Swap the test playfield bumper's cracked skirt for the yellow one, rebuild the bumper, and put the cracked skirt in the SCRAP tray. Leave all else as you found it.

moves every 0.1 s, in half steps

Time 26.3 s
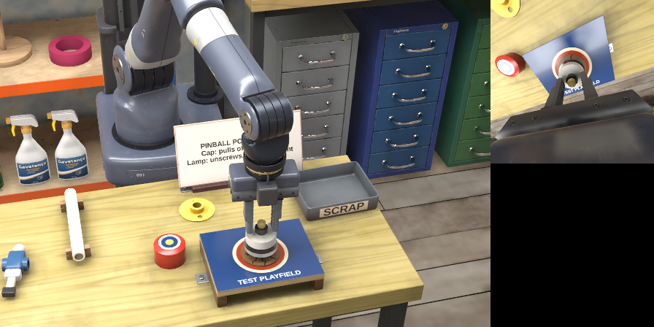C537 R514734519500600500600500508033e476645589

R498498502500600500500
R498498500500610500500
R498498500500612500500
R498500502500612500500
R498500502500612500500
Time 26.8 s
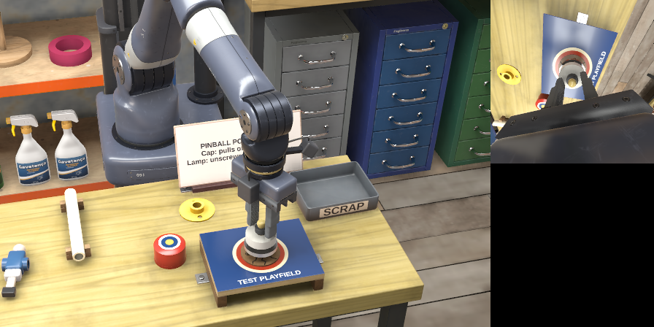C537 R514734519500600500560500420033e475645589

R498498502500610500500
R498498500500610500500
R498498500500612500500
R498498500500612500500
R498498502500612500500
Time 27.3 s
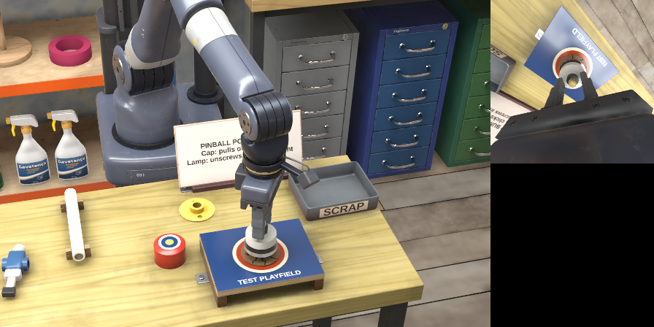C537 R514734519500600500462500408033e475645589

R498500502500612500500
R498500502500610500500
R498498500500610500500
R498498500500610500500
R498500502500612500500
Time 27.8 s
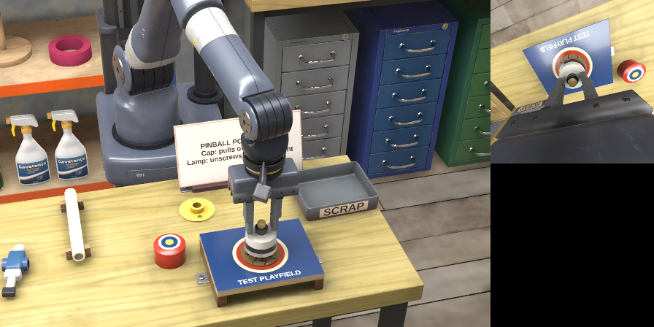C537 R514734519500600500401500486033e475645589

R498500502500612500500
R500498502500610500500
R498498500500610500500
R498498500500610500500
R498498502500610500500
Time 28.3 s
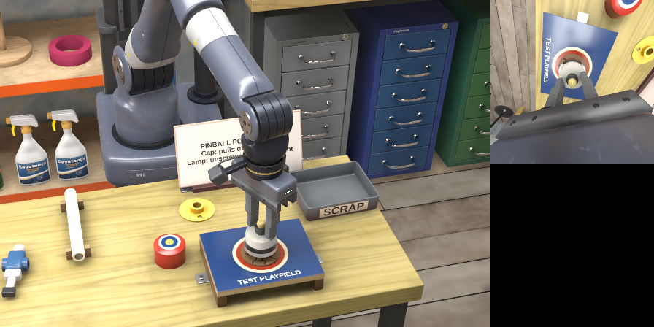C537 R514734518500600500439500579033e475645589

R498500502500610500500
R498500502500610500500
R498498500500610500500
R498498500500612500500
R498500502500606500500
